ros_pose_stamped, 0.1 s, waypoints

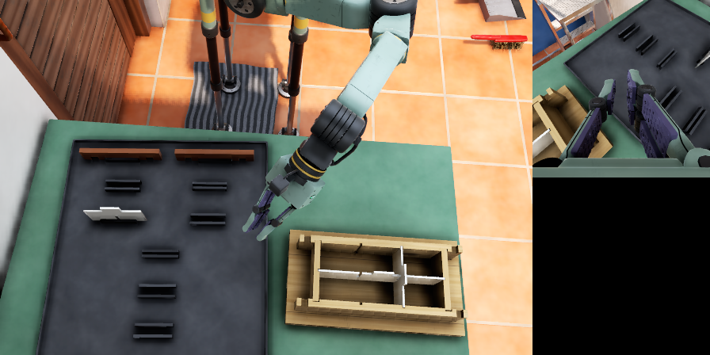R 837 65 182, 55 -49 -68, -67 -74 -1, 15. Base. Camera 1089 78 1048, -38 -1 -93, -7 100 2
pose: {position: {x: 0.8369, y: 0.0649, z: 0.1822}, orientation: {x: 0.854, y: -0.331, z: 0.376, w: 0.140}}
gripper: {position: 0.0150}
base: {forward: 0.0000, left: 0.0000, turn_left: 0.000}

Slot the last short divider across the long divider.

pose: {position: {x: 0.8308, y: 0.0043, z: 0.1822}, orientation: {x: 0.830, y: -0.383, z: 0.370, w: 0.166}}
base: {forward: 0.0004, left: -0.0004, turn_left: 0.000}
